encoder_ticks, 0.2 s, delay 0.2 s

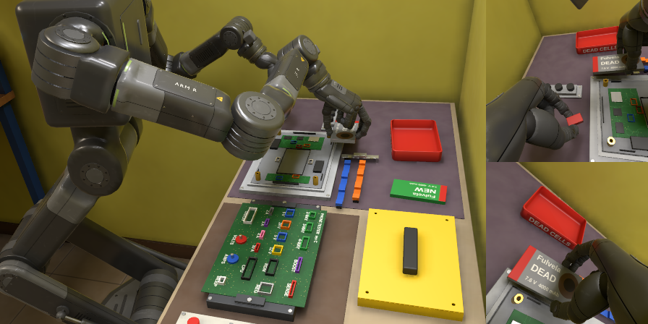R joints 66 2 -77 79 24 -94 85, 527 58 51, -1 0 -100, 96 -27 -1, 53, tips 15 13 125, 23 81 125, 7 81 125, -10 42 56, -22 42 51. L joints 2 34 -4 133 32 -79 47, 398 210 73, 7 -40 -91, -98 -18 0, 2, tips 15 -34 125, 16 -59 126, 7 -45 63, -10 -43 56, -22 -42 51. Torso joints 270. Base. Camera 362 -992 636, -7 85 -53, 99 2 -10
2794,2066,1174,2952,2317,978,3018,53,15,13,125,23,81,125,7,81,125,-10,42,56,-22,42,51,2073,2433,1997,3560,2415,1151,2581,2,15,-34,125,16,-59,126,7,-45,63,-10,-43,56,-22,-42,51,270,0,0,2048

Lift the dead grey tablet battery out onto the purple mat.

2855,1973,1094,2707,2385,1137,3011,38,16,35,121,22,69,124,6,69,123,-11,42,57,-21,41,51,2075,2433,1997,3563,2415,1148,2583,0,16,-43,122,18,-49,123,7,-45,63,-10,-43,55,-21,-41,51,269,0,0,2048
